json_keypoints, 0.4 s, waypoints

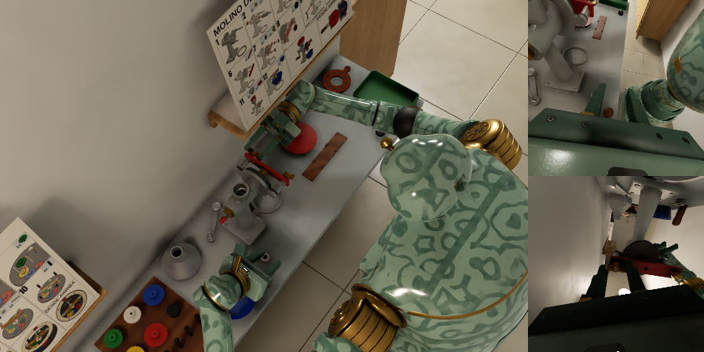R 573 -24 951, 0 100 0, -92 0 -39, 32. L 370 182 934, -1 -79 -61, -100 2 0, 37. Base. Camera -13 539 2315, 34 -34 -88, -79 -62 -7
{"right": {"points": [573.3, -144.4, 951.1, 596.6, -24.3, 961.3, 548.8, -24.6, 940.7]}, "left": {"points": [372.0, 277.0, 1007.0, 342.1, 182.3, 933.8, 398.7, 181.4, 933.8]}, "base": [0.0, 0.0, 0.000]}

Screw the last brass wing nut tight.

{"right": {"points": [574.1, -144.3, 950.3, 583.2, -24.2, 951.9, 563.5, -24.4, 948.3]}, "left": {"points": [372.3, 276.5, 1006.9, 342.1, 181.7, 934.1, 398.8, 180.7, 934.0]}, "base": [0.0, 0.4, 0.000]}
